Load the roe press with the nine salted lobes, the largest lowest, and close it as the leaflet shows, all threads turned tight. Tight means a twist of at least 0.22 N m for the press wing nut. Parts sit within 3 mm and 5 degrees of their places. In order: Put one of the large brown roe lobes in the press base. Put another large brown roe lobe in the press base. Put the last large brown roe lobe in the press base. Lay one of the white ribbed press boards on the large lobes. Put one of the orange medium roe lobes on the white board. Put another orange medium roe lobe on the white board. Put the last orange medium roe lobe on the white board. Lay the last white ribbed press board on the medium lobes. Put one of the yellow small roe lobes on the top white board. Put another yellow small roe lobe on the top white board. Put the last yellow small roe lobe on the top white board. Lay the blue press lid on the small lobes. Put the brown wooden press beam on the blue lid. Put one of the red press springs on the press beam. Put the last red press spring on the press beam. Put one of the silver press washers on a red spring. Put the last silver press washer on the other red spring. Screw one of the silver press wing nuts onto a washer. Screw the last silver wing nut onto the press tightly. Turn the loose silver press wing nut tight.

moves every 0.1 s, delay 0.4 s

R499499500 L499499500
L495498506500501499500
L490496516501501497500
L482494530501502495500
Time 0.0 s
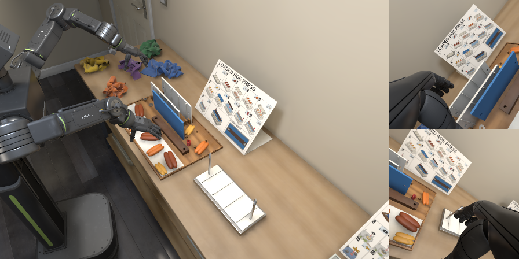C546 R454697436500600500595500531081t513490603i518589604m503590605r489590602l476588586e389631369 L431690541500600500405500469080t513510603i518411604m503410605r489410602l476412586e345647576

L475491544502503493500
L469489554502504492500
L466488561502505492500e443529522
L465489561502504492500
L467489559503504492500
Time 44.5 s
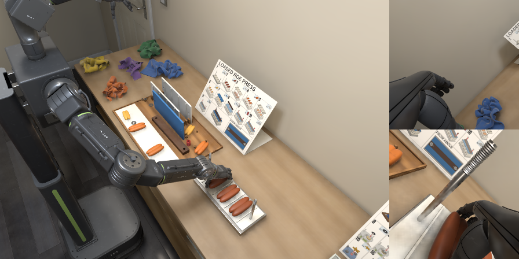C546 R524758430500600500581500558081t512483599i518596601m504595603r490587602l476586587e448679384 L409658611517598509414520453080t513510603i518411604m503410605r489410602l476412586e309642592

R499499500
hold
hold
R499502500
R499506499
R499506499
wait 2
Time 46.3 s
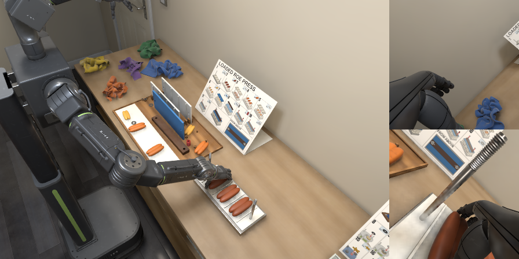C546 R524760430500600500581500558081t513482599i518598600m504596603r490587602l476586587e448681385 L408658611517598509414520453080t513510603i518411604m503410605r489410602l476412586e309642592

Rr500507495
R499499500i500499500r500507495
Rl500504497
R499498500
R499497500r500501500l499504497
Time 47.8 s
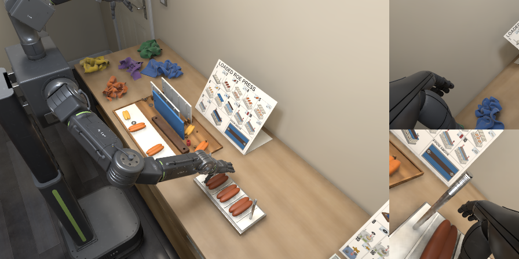C546 R524749431500600501581500558081t512478597i518600597m504601599r489601596l476597579e448674382 L409658611517598509414520453080t513510603i518411604m503410605r489410602l476412586e309642592

R470480576504500510500
R469485577503500508500
R469489578502500507500e521523541
R468492578502501505500e520524546
R468494578e519523551
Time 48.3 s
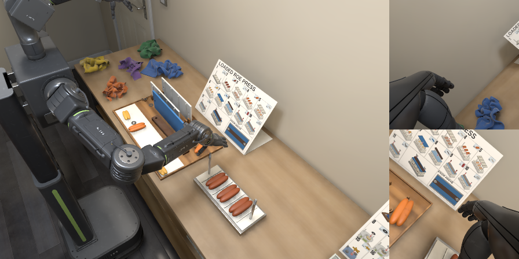C546 R515730453487599505581508558081t512478597i518600597m504601599r489601596l476597579e450672384 L408658611517598509414520453080t513510603i518411604m503410605r489410602l476412586e309642592

R468496578e517524556
R468497578500501499500e515522561
R468498579499501498500e513518565
R468498579499501496500e514505566
R468500579499500494500e514494568
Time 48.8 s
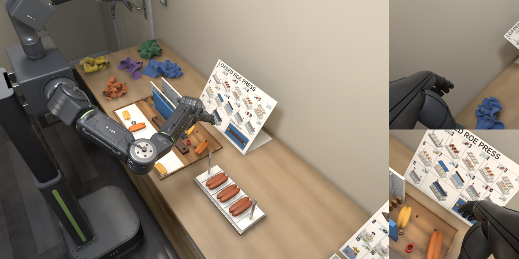C546 R503726484478597507580514558081t512478597i518600597m504600599r489601596l476597579e458682400 L408658611517598509414520453080t513510603i518411604m503410605r489410602l476412586e309642592

R468501578498500492500e512486571
R468503578498500491500e507483575
R468504578497501490500e499485579
R469507576497501489500e489492581
R470510573497501489500e480497580
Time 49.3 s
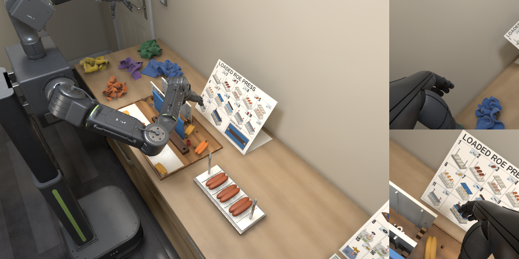C546 R491726516481598506581513557081t512478597i518600597m504600599r489601596l476597579e464687425 L408658611517598509414520453080t513510603i518411604m503410605r489410602l476412586e308642592

R475516559498500490500e477502566
R481520542498500492500
R489518522
R495512509
hold
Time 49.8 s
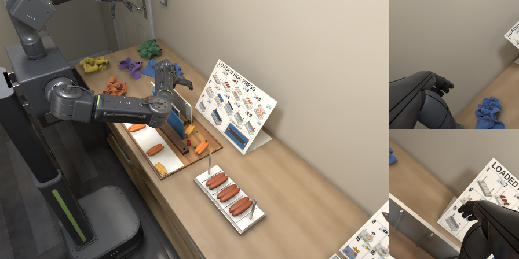C546 R479728547493600502583505556081t512478597i518600597m504600599r489601596l476597579e463683456 L408658611517598509414520453080t513510603i518411604m503410605r489410602l476412586e308642592

hold
hold
hold
hold
R500499498
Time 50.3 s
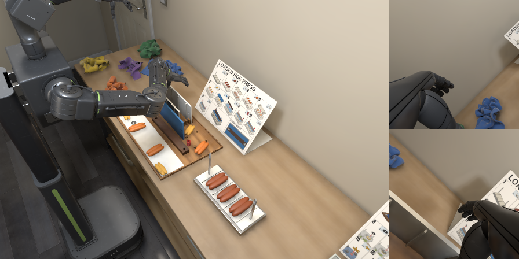C546 R474734558500600500583500555081t512478597i518600597m504600599r489601596l476597579e457684468 L408658611517598509414520453080t513510603i518411604m503410605r489410602l476412586e309642592

R501499497
hold
hold
hold
hold
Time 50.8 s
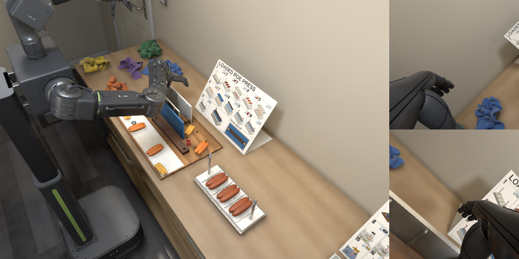C546 R474734558500600500583500556081t512478597i518600597m504600599r489601596l476597579e457684468 L408658611518598509414520453080t513510603i518411604m503410605r489410602l476412586e308642592

Rt500501501i500499501
Rt500503503i501496504m500498502r500486504l500498502
Rt502507505i501492506m501494504r500453498l501473511
Rt501509505i502490505m501491505r501439477l504446501
Rt500508504i501492504m501492505r502453457l506442474
Rm501495503r502480464l504467463
Rr501496483l502490474
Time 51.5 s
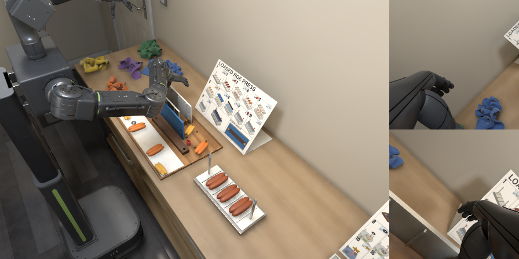C546 R475734558500600500583500556081t512479598i518600598m504600599r489597597l476597579e457684468 L408658611517598509414520453080t513510603i518411604m503410605r489410602l476412586e308642592

Rr501500498
Rr500500498l501500498
Rt500504501i500497501m500499500l500501497
Rt500511501i500491501m500493500
Rt500515501i500486501m500488500
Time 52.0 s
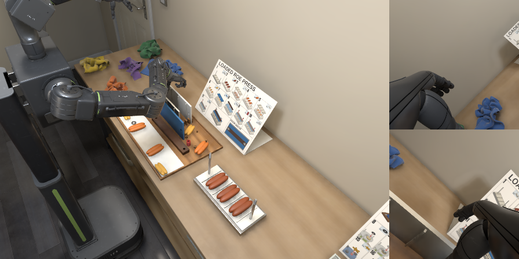C546 R475734558500600500583500556081t513489603i520589604m505590605r492534557l482533555e457684468 L408658611517598509414520453080t513510603i518411604m503410605r489410602l476412586e308642592

Rt500513500i500488500m500489500
Rt500511500i500490500m500489500
Rt500513500i500489500m500488500
Rt500508500i500489500m500488500
Rt500505500i500496500m500489500
